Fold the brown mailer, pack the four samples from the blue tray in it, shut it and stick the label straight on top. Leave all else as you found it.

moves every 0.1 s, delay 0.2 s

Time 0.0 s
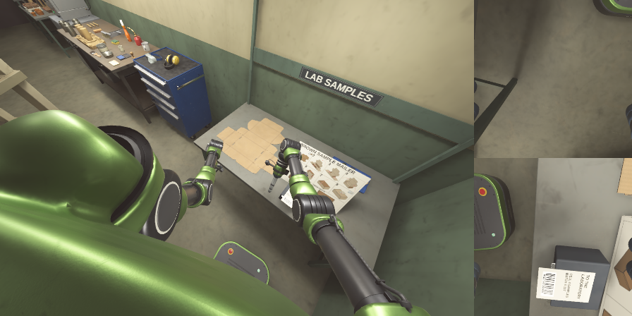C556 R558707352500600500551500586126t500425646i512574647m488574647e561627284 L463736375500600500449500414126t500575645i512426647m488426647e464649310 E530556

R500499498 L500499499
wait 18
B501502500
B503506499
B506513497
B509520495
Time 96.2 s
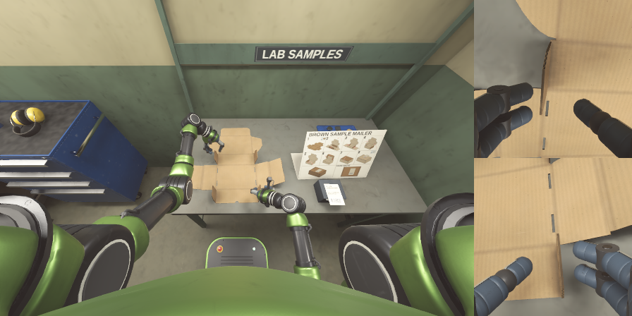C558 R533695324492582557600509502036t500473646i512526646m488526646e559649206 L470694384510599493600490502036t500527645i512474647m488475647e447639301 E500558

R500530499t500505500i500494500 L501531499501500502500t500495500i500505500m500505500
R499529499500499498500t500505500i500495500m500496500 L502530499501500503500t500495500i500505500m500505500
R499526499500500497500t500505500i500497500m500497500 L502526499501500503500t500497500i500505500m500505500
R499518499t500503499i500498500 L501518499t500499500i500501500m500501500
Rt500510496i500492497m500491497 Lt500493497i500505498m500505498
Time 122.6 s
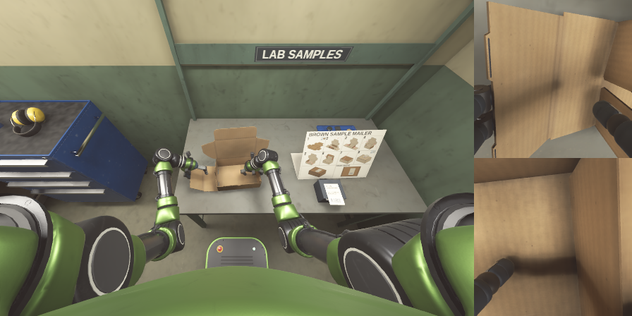C558 R526717358508599514599491507069t500456645i512543646m488543647e554655266 L450702350524597503597476509071t500545645i512456647m488456647e442656264 E500558

L555469505499500507500t500494500i500506500m500505500
L558476505499500505500t500491499i500510500m500510499
Rm500498500 L558483505500500503500t500487498i500513499m500513499
L556488505500500502500
L552493505t500486497i500515498m500515498
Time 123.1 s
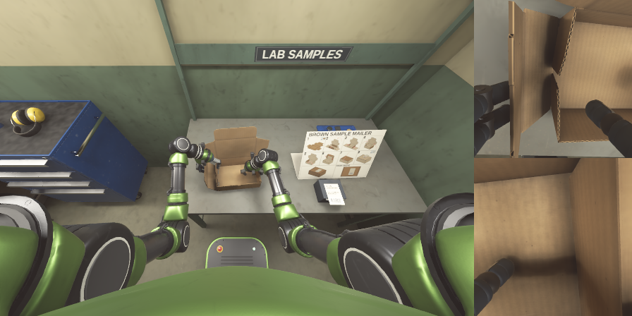C558 R526717358507599514599492507069t500456646i512543646m488543647e554655266 L467688352514599501598486510062t500538645i512459647m488459647e446655265 E500558

L548497505t500488497i500513498m500513498
L543503504t500506502i500500501m500500501
Rt500496500m500499500 L539511504i500494502m500494502
L534520502i500492502m500492502
L527527502i500496501m500496501
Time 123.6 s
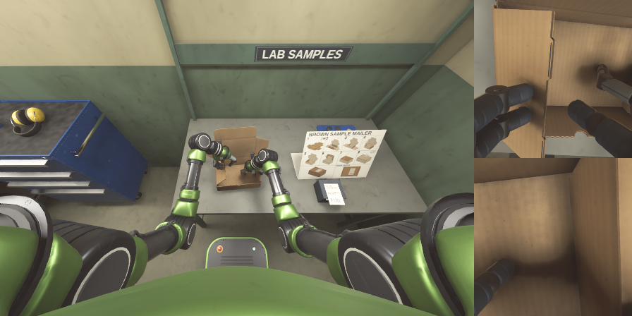C558 R526717358507599514599492507069t500456646i512543646m488542647e554655266 L490686354512599501599488510036t500525644i512472646m488472646e451654269 E500558

Rt500496501 L518515501m500499500
L508487501
L499460500m500502499
Rm500499500 L492447499501500499500i500501499m500502499
Rm500500499 L479454496503500500500i500502499m500502499
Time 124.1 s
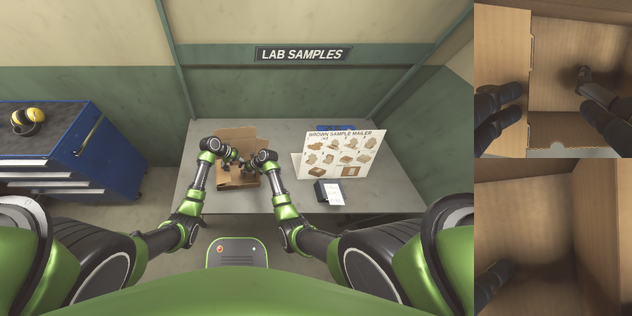C558 R526717358507599514599492507069t500456646i512543646m488542647e554655266 L498689355512599501599488510051t500533645i512465647m488465647e453654270 E500558

Rm500501500 L463471493505500501500i500502499m500502500
L448487490507500502500i500502500
L439497489509500502500
L436500488510500502500
Rm500499500 L435502488510500502500
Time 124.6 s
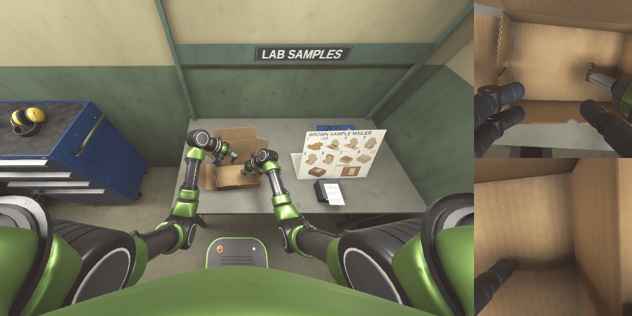C558 R526717358507599514599492507070t500456646i512543646m488544646e553655266 L486675353512599508599488509048t500533645i512467646m488468647e451654269 E500558

L435504489510500502500
L435506490511500502500
L436508491511500502500
Rm500498500 L436510491511500502500
Rm500498501 L436512491511500502500
